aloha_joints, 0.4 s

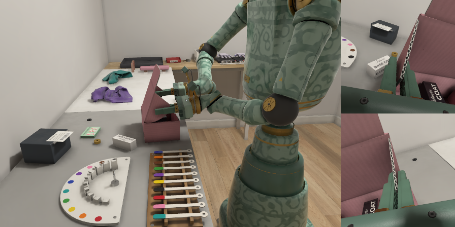R joints 46 26 -96 98 -16 -98 -41, 500 -93 138, 99 -2 -11, -2 -100 -4, 3. L joints 25 22 -71 95 -37 -79 -60, 495 81 126, 99 2 -12, 2 -100 4, 7. Torso joints 392. Base. Camera 479 970 468, -3 -93 -37, -100 4 -2
[0.439, 0.376, -1.236, 1.662, -0.640, -1.380, -1.052, 0.07, 0.800, 0.456, -1.679, 1.706, -0.272, -1.714, -0.709, 0.02, 0.392, 0.000, 0.000, 0.000]

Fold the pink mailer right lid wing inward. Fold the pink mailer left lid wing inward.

[0.440, 0.369, -1.231, 1.662, -0.626, -1.384, -1.061, 0.17, 0.799, 0.455, -1.688, 1.705, -0.260, -1.704, -0.720, 0.03, 0.391, 0.000, 0.000, 0.000]
